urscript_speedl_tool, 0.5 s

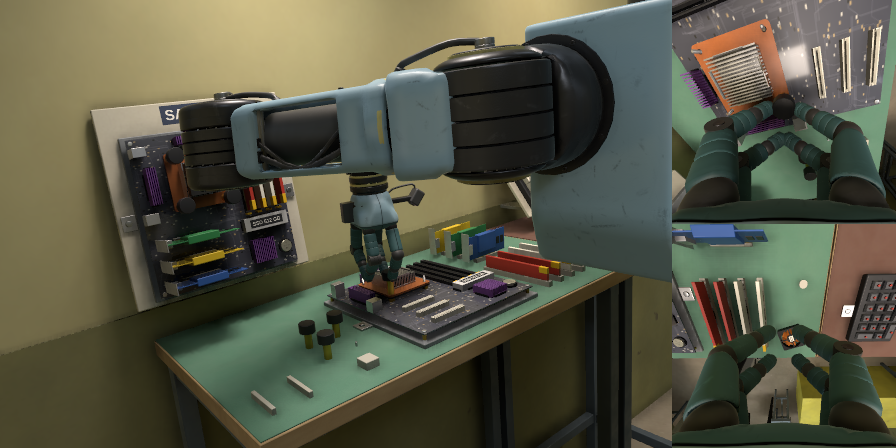R 404 224 1026, 0 100 0, 82 0 57, 16, tips 19 -16 131, 19 16 131, -19 16 131, -19 -17 131. L 37 277 842, 0 100 0, 32 0 -95, 17, tips 18 16 130, 19 -17 131, -19 -4 126, -19 5 126. Base. Camera 350, -2 22 98, 99 11 0

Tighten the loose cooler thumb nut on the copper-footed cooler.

speedl(in_tool([0.000, 0.000, 0.000, 0.00, 0.00, 0.00]), a=5) # right
rq_move(218) # right
set_thumb([0.000, 0.000, 0.000]) # right
set_index([0.000, 0.000, 0.000]) # right
set_middle([0.000, 0.000, 0.000]) # right
set_ring([0.000, 0.000, 0.000]) # right
speedl(in_tool([0.004, -0.019, 0.000, -0.01, 0.00, 0.93]), a=5) # left
rq_move(249) # left
set_thumb([0.000, 0.000, 0.000]) # left
set_index([0.000, 0.000, 0.000]) # left
set_middle([0.000, 0.000, 0.000]) # left
set_ring([0.000, 0.000, 0.000]) # left
set_base([0.000, 0.000, 0.000])
